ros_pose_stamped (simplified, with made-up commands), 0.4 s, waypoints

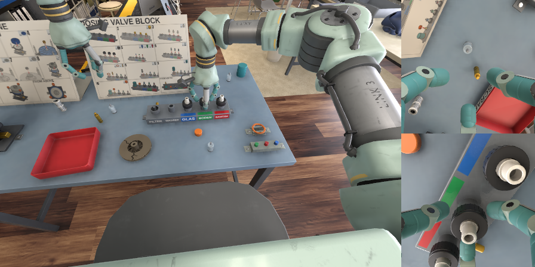R 579 -70 70, 0 0 -100, 100 -1 0, 45, tips 0 -31 146, 26 15 147, -27 15 147. L 627 299 187, 0 0 -100, -47 -88 0, 45, tips 0 31 147, 26 -16 146, -26 -15 147. Base. Head -6 52. Camera 102 -7 488, 61 -6 -79, -10 -99 0
right_pose: {position: {x: 0.5794, y: -0.0704, z: 0.0697}, orientation: {x: -0.710, y: -0.704, z: -0.001, w: 0.002}}
right_gripper: {position: 0.0451}
right_thumb: {thumb_x: 0.0000, thumb_y: -0.0306, thumb_z: 0.1462}
right_index: {index_x: 0.0262, index_y: 0.0155, index_z: 0.1469}
right_middle: {middle_x: -0.0267, middle_y: 0.0148, middle_z: 0.1468}
left_pose: {position: {x: 0.6272, y: 0.2986, z: 0.1871}, orientation: {x: -0.970, y: 0.242, z: 0.000, w: 0.000}}
left_gripper: {position: 0.0449}
left_thumb: {thumb_x: 0.0000, thumb_y: 0.0306, thumb_z: 0.1468}
left_index: {index_x: 0.0261, index_y: -0.0158, index_z: 0.1465}
left_middle: {middle_x: -0.0263, middle_y: -0.0149, middle_z: 0.1468}
base: {forward: 0.0000, left: 0.0000, turn_left: 0.000}
head: {pan: -0.102, tilt: 0.908}

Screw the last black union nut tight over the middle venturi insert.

right_pose: {position: {x: 0.5799, y: -0.0705, z: 0.0694}, orientation: {x: -0.717, y: -0.697, z: 0.001, w: 0.001}}
right_gripper: {position: 0.0370}
right_thumb: {thumb_x: 0.0000, thumb_y: -0.0271, thumb_z: 0.1472}
right_index: {index_x: 0.0217, index_y: 0.0125, index_z: 0.1469}
right_middle: {middle_x: -0.0222, middle_y: 0.0128, middle_z: 0.1468}
left_pose: {position: {x: 0.6273, y: 0.2988, z: 0.1871}, orientation: {x: -0.970, y: 0.242, z: 0.000, w: 0.000}}
left_gripper: {position: 0.0447}
left_thumb: {thumb_x: 0.0000, thumb_y: 0.0307, thumb_z: 0.1468}
left_index: {index_x: 0.0258, index_y: -0.0162, index_z: 0.1464}
left_middle: {middle_x: -0.0269, middle_y: -0.0143, middle_z: 0.1467}
base: {forward: -0.0001, left: 0.0000, turn_left: 0.000}
head: {pan: -0.100, tilt: 0.908}
